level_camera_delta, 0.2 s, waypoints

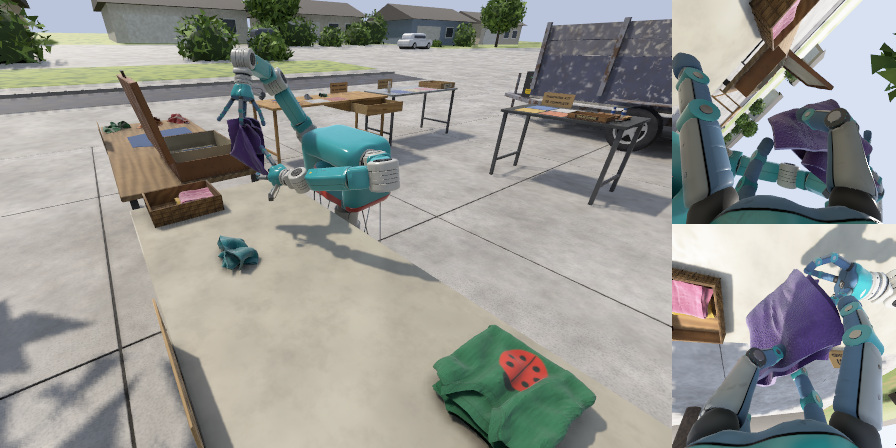R -345 237 1203, -8 95 -31, 10 -30 -95, 2, tips 0 -5 124, 75 0 122, 0 11 125, -83 0 119. L -275 418 1159, -72 11 68, -68 1 -73, 40, tips 0 27 123, 95 0 110, 0 -27 123, -96 0 108. Base. Camera 640, 0 49 87, 100 1 0

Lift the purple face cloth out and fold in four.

R500500500500500500498t500518488i500500500m500471480r499500499 L500500500500500500494t500496500i502500498m500505500r500500500 B500500500
